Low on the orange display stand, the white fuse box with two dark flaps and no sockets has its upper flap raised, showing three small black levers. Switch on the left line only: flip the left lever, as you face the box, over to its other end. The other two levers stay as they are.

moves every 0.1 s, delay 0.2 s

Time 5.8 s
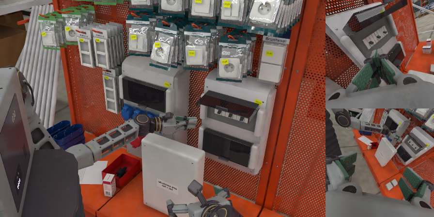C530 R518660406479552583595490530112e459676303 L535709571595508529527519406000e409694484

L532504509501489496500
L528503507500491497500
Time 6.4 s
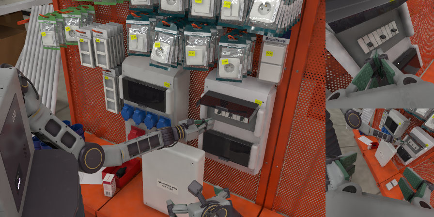C530 R518660406479552583595490530112e459676303 L552712576589499546546518413000e434683481

hold
hold
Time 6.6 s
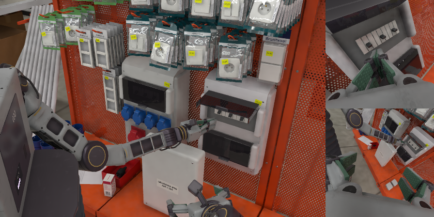C530 R518660406479552583595490530112e459676303 L553712576588500547547518413000e435683481

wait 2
L498496499
hold
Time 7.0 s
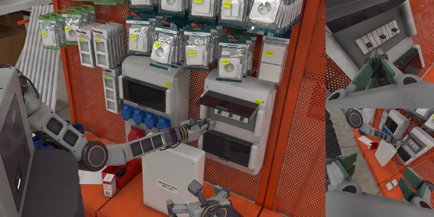C530 R518660406479552583595490530112e459676303 L553713576588500547547518413000e434683481

L498496499
L498497500
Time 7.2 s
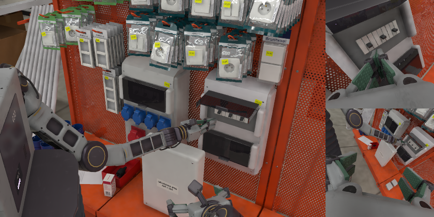C530 R518660406479552583595490530112e459676303 L553712576588500547547518413000e434683481

hold
hold
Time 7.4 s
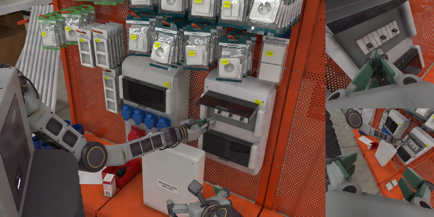C530 R518660406479552583595490530112e459676303 L553712576588500547547518413000e434683481

L502500502
L507502505
L511500508
